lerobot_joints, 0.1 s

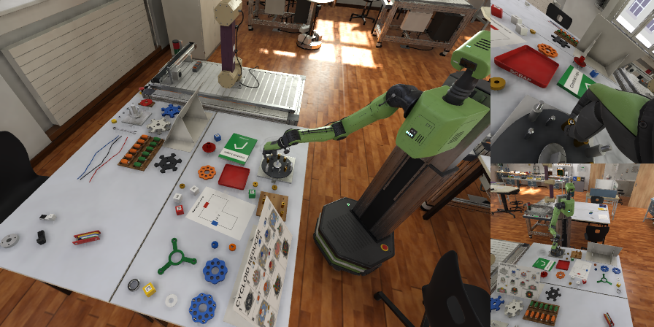R joints 16 27 83 -72 47, 547 -421 773, 1 0 -100, 67 -74 1, 4, tips 15 35 124, 16 61 124, 6 46 62, -10 43 56. Torso joints 686. Base. Camera 1090 397 1789, -29 -61 -74, -92 40 3
{"j1.pos": 15.7, "j2.pos": 27.1, "j3.pos": 83.0, "j4.pos": -72.3, "j5.pos": 46.6, "grip.pos": 4, "thumb_x.pos": 15.3, "thumb_y.pos": 34.5, "thumb_z.pos": 124.0, "index_x.pos": 15.6, "index_y.pos": 60.6, "index_z.pos": 124.4, "middle_x.pos": 6.1, "middle_y.pos": 45.5, "middle_z.pos": 62.2, "ring_x.pos": -10.1, "ring_y.pos": 42.7, "ring_z.pos": 55.9, "t1.pos": 686.4, "forward.pos": 0.0, "left.pos": 0.0, "turn_left.pos": 0.0}

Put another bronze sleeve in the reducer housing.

{"j1.pos": 16.1, "j2.pos": 27.2, "j3.pos": 83.6, "j4.pos": -73.3, "j5.pos": 46.7, "grip.pos": 4, "thumb_x.pos": 15.3, "thumb_y.pos": 33.7, "thumb_z.pos": 123.9, "index_x.pos": 15.6, "index_y.pos": 61.5, "index_z.pos": 124.4, "middle_x.pos": 6.1, "middle_y.pos": 45.1, "middle_z.pos": 63.0, "ring_x.pos": -10.1, "ring_y.pos": 42.0, "ring_z.pos": 56.5, "t1.pos": 686.5, "forward.pos": 0.0, "left.pos": 0.0, "turn_left.pos": 0.0}
